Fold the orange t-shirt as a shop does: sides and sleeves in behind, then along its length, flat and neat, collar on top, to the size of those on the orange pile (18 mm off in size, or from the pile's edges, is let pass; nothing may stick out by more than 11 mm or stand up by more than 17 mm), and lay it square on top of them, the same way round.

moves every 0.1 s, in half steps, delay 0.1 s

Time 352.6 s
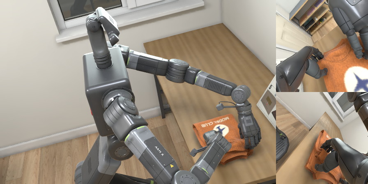C536 R534777501511597521484481597060t515509625i521583625m504583625r487584621l472586609e495713406 L571777506497599515484485598041t515478624i521422625m504421625r488425622l472423610e509709564

Rt501500500
Lr500501500
Rt501501500 Ll501501500
R498498502 Lm500501501r500501500
R498494502
R498488502502500500500 Li500501500
R498482502504500501500 Lm500501500r500501500l500501500
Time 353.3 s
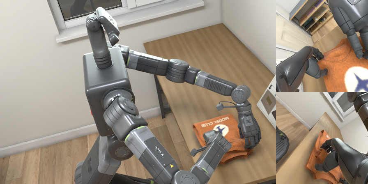C536 R534777501511597521484481597059t516510625i521583625m504583625r487584621l472586609e495713406 L571777506497599515484485598042t515480625i521423625m504422625r488428622l473426610e509709564

R498478502506500501500t500501500 Li500501500
R498478502506500501500t499501500 L499502504
R498476502508500501500
R497476504508500501500
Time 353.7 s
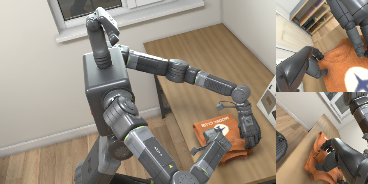C536 R533773501510596525484477596058t515510625i521583625m504583625r487584621l472586609e495712404 L571777505497599515484485598042t515480625i521423625m504423625r488429622l473426610e509709564

R496474510510500502500
R495472517512500502500
R494474523514500502500
R494480527514500502500
